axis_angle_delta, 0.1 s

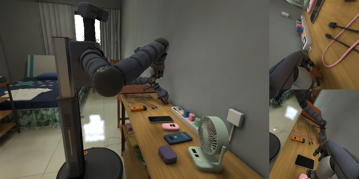R 395 -268 272, 0 0 -100, 29 96 0, 28, tips 15 17 125, 15 76 126, 6 44 74, -10 40 66, -22 39 59. L 637 64 19, 50 8 -86, -16 99 0, 17, tips 15 -24 124, 15 -67 125, 6 -43 72, -10 -40 64, -21 -39 58. Base. Camera 139 -950 442, 21 94 -28, 98 -21 3

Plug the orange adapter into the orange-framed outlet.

right position: 0.0 0.0 0.0; gripper: 2.8; thumb: 0.0 0.0 0.0; index: 0.0 0.0 0.0; middle: 0.0 0.0 0.0; ring: 0.0 0.0 0.0; little: 0.1 0.0 0.0
left position: 0.0 0.0 0.2; gripper: 0.1; thumb: 0.2 -2.4 -0.7; index: 0.3 2.1 -0.8; middle: 0.0 0.0 -0.3; ring: 0.0 0.0 -0.3; little: 0.1 -0.1 -0.3
base: 0.0 0.0 0.0
